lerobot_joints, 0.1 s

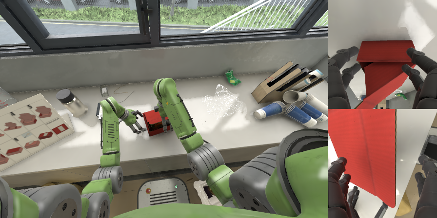R joints -20 -20 77 55 120 147 -49, 457 -58 177, 0 0 -100, -99 -16 0, 126, tips 18 -73 147, 18 73 146, -18 73 147, -18 -73 147. L joints 0 -1 21 90 157 132 -31, 487 91 97, 7 -42 -90, 99 16 0, 86, tips 19 51 147, 18 -51 147, -18 -51 147, -18 48 147. Torso joints 777. Base. Head -7 56. Camera 103 -8 811, 55 -7 -83, -13 -99 0
{"right_j1.pos": -20.4, "right_j2.pos": -19.8, "right_j3.pos": 77.1, "right_j4.pos": 55.4, "right_j5.pos": 120.1, "right_j6.pos": 147.4, "right_j7.pos": -48.6, "right_grip.pos": 100, "right_thumb_x.pos": 18.2, "right_thumb_y.pos": -72.5, "right_thumb_z.pos": 146.9, "right_index_x.pos": 18.4, "right_index_y.pos": 73.2, "right_index_z.pos": 146.4, "right_middle_x.pos": -18.4, "right_middle_y.pos": 73.3, "right_middle_z.pos": 146.7, "right_ring_x.pos": -18.4, "right_ring_y.pos": -73.1, "right_ring_z.pos": 146.7, "left_j1.pos": -0.2, "left_j2.pos": -0.8, "left_j3.pos": 21.4, "left_j4.pos": 90.1, "left_j5.pos": 157.3, "left_j6.pos": 132.5, "left_j7.pos": -31.2, "left_grip.pos": 68, "left_thumb_x.pos": 18.6, "left_thumb_y.pos": 51.3, "left_thumb_z.pos": 146.7, "left_index_x.pos": 18.4, "left_index_y.pos": -50.6, "left_index_z.pos": 146.6, "left_middle_x.pos": -18.4, "left_middle_y.pos": -51.1, "left_middle_z.pos": 146.8, "left_ring_x.pos": -18.4, "left_ring_y.pos": 47.7, "left_ring_z.pos": 147.1, "t1.pos": 776.8, "forward.pos": 0.0, "left.pos": 0.0, "turn_left.pos": 0.0, "pan.pos": -7.2, "tilt.pos": 56.1}

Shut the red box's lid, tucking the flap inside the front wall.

{"right_j1.pos": -20.6, "right_j2.pos": -18.2, "right_j3.pos": 74.6, "right_j4.pos": 54.2, "right_j5.pos": 121.1, "right_j6.pos": 146.4, "right_j7.pos": -48.5, "right_grip.pos": 100, "right_thumb_x.pos": 18.3, "right_thumb_y.pos": -73.9, "right_thumb_z.pos": 147.0, "right_index_x.pos": 18.4, "right_index_y.pos": 73.7, "right_index_z.pos": 146.5, "right_middle_x.pos": -18.4, "right_middle_y.pos": 73.6, "right_middle_z.pos": 146.8, "right_ring_x.pos": -18.4, "right_ring_y.pos": -73.5, "right_ring_z.pos": 146.9, "left_j1.pos": -0.1, "left_j2.pos": 0.5, "left_j3.pos": 20.7, "left_j4.pos": 89.7, "left_j5.pos": 158.4, "left_j6.pos": 130.2, "left_j7.pos": -26.7, "left_grip.pos": 68, "left_thumb_x.pos": 18.6, "left_thumb_y.pos": 51.2, "left_thumb_z.pos": 146.7, "left_index_x.pos": 18.4, "left_index_y.pos": -50.7, "left_index_z.pos": 147.0, "left_middle_x.pos": -18.4, "left_middle_y.pos": -50.8, "left_middle_z.pos": 146.9, "left_ring_x.pos": -18.4, "left_ring_y.pos": 50.0, "left_ring_z.pos": 146.4, "t1.pos": 776.8, "forward.pos": 0.0, "left.pos": 0.0, "turn_left.pos": 0.0, "pan.pos": -7.2, "tilt.pos": 56.1}
